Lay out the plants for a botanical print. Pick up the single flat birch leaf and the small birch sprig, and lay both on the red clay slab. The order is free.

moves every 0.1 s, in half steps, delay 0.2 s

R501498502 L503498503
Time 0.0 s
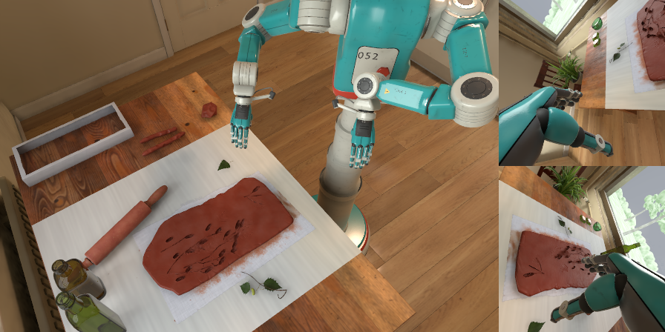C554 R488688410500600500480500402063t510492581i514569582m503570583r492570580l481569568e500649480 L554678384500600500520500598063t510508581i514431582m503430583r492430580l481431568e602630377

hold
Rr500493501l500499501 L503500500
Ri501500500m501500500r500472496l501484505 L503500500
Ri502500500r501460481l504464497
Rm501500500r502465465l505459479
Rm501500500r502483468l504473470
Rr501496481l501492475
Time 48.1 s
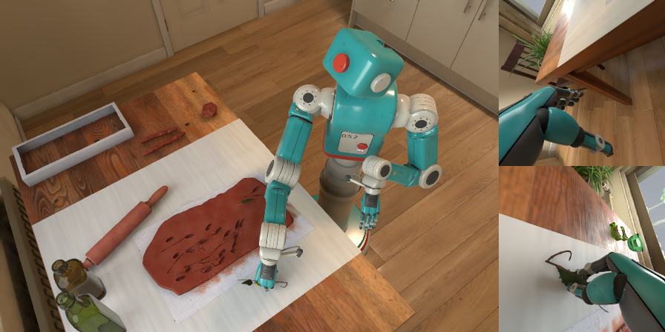C554 R500740327498599512479511403002t509523582i516535583m504536582r494528539l486527535e512708393 L572749379500600500520500598063t510508581i514431582m503430583r492430580l481431568e621739411

R501494504
R501490504
R501484504
R501480504
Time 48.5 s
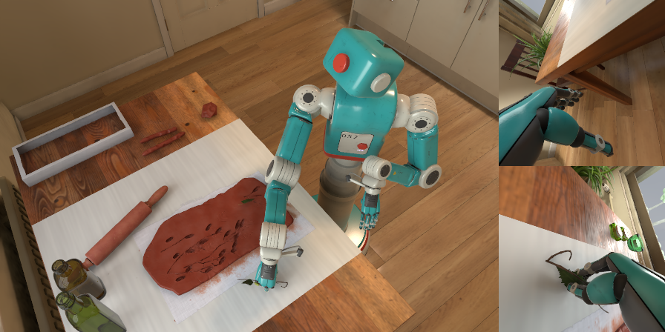C554 R501739327498599512479511403002t509523582i516535583m504536582r494528539l486527535e512708393 L572749379500600500520500598063t510508581i514431582m503430583r492430580l481431568e621739411

R501472507
R502464509
R500466510i499497499
R499470511
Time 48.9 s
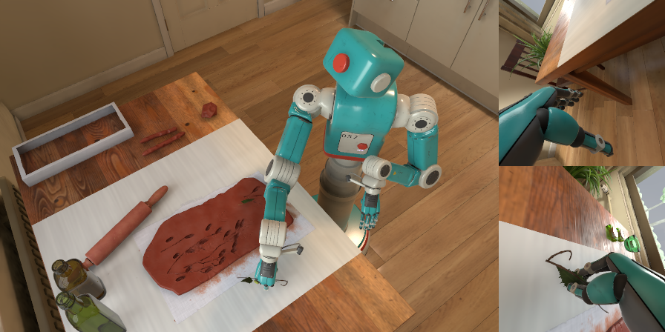C554 R500735327498599512479511403002t509523582i516535583m504536582r494528539l486527535e511707393 L572749379500600500520500598063t510508581i514431582m503430583r492430580l481431568e621739411

R499482508
hold
R503498503
hold
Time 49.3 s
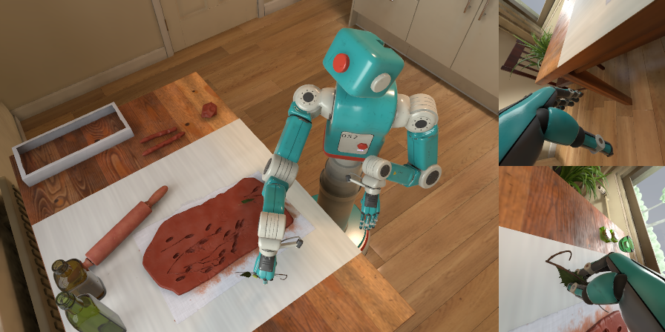C554 R500729328498599512479511403002t509523582i516535583m504536582r494528539l486527535e510706393 L572749379500600500520500598063t510508581i514431582m503430583r492430580l481431568e621739411

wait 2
R486480524506498501500
R468462546514496499500
R454462561523494497500
R449474567532492495500
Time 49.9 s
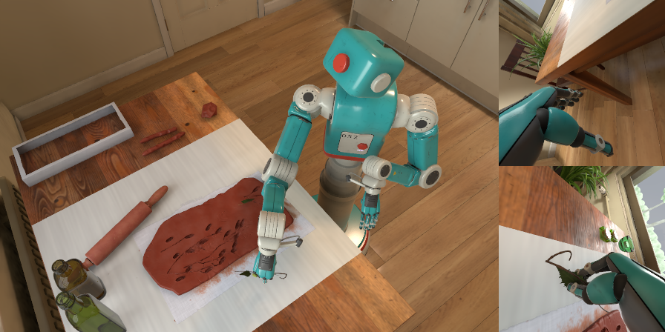C554 R499728330498599514479513403002t509523582i516535583m504536582r494528539l486527535e509706393 L572750379500600500520500598063t510508581i514431582m503430583r492430580l481431568e621739411

R449488567535490495500
R452500565536490497500
R454510563536490497500
R454518563536490497500
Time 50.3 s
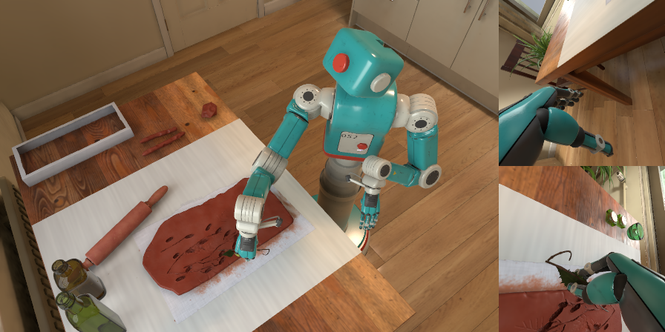C554 R487722345499593537487537408002t509523582i516535583m504536582r494528539l486527535e501701396 L572749379500600500520500598063t510508581i514431582m503430583r492430580l481431568e621739411

R454530561533490499500
R459540557528490500500
R468544546518494500500
R479542535510498500500
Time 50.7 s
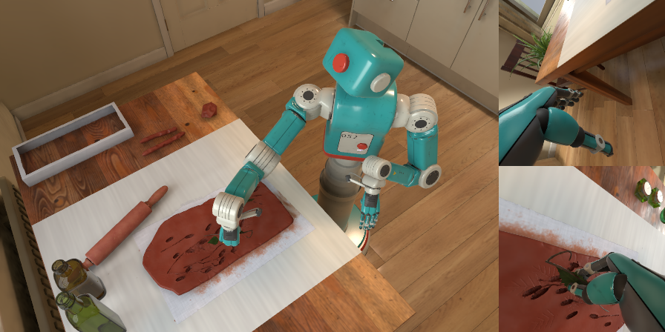C554 R477726357498582557494557418002t509523582i516535583m504536582r494528539l486527535e498699398 L572749379500600500520500598063t510508581i514431582m503430583r492430580l481431568e621739411

R489534522
R496524514501500502500
R501512507
hold
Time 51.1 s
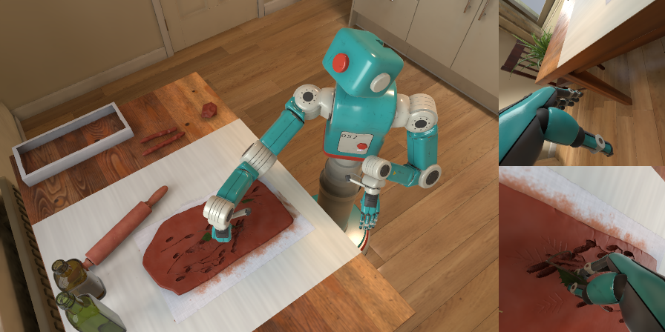C554 R471735364497576565496565424002t509523582i516535583m504536582r494528539l486527535e495702401 L571749379500600500520500598063t510508581i514431582m503430583r492430580l481431568e621739411

R505498503
hold
hold
hold
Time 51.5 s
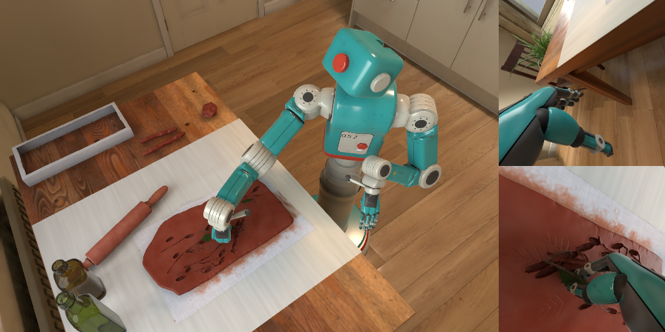C554 R471737365496576565496565424002t509523582i516535583m504536582r494528539l486527535e495703402 L572749379500600500520500598063t510508581i514431582m503430583r492430580l481431568e621739411

hold
R505498503
hold
R504498502
R504498502
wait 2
R504500505
Rt501507498i500498499m500498499
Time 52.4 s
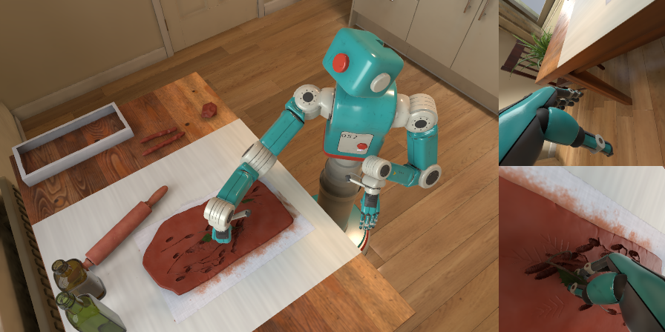C554 R471737365496576565496565424002t509523582i516535583m504536582r494528539l486527535e495703402 L572749379500600500520500598063t510508581i514431582m503430583r492430580l481431568e621739411

R505498506497500500500t500503500i500499500m500499500
R503496507494500499500t500499500i500501500m500501500
R502494506492500499500t500497500i500504501m500503500
R503492500487500500500t501501499i500501500m500500499
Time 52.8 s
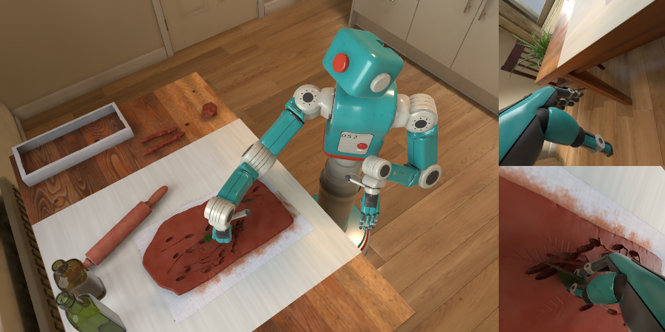C554 R471737365496577564496564423003t509522583i516534583m504536582r494528539l486527535e495704402 L572749379500600500520500598063t510508581i514431582m503430583r492430580l481431568e621739411

R503494495484500500500t501499499i500503500m500502500
R502494490482502500500t501496500i499510500m500505500r500500501l500500501
R503496487480502501500t501487500i500519500m500513501l500500502
R501496486479502499500t500495500i500511500m500505501
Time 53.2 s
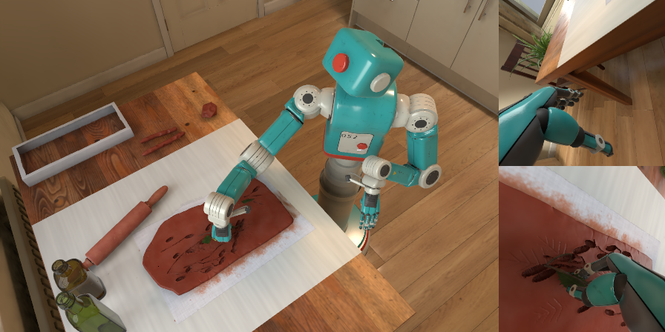C554 R471736364497583556496556417006t509521582i515535583m504538582r494528539l486527535e494706405 L571749379500600500520500598063t510508581i514431582m503430583r492430580l481431568e621739411

R503494487476500499500t500491500i501511499m500511501r500500501l500500502
R502492490477500500500m500507500r500500501
R502494496487500500500
Rr500500501l500500501
